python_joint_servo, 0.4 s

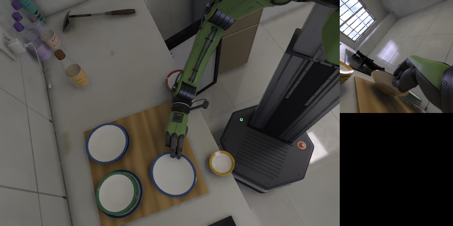R joints -26 35 89 30 31, 423 -313 482, 75 22 -62, 60 18 78, 0, tips 17 45 121, 24 58 124, 6 57 124, -10 43 56. Torso joints 791. Base. Camera 570 -157 1254, -31 -29 -90, -48 87 -11
arm.servo_j([-0.450, 0.618, 1.549, 0.524, 0.546])
arm.gripper.move(0.000)
arm.move_thumb(0.017, 0.045, 0.121)
arm.move_index(0.024, 0.058, 0.124)
arm.move_middle(0.006, 0.057, 0.124)
arm.move_ring(-0.010, 0.043, 0.056)
torso.move(0.791)
base.move(0.000, 0.000, 0.000)

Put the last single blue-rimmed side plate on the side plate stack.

arm.servo_j([-0.412, 0.844, 1.524, 0.760, 0.756])
arm.move_thumb(0.019, 0.066, 0.111)
arm.move_index(0.020, 0.042, 0.117)
arm.move_middle(0.005, 0.042, 0.116)
arm.move_ring(-0.010, 0.044, 0.055)
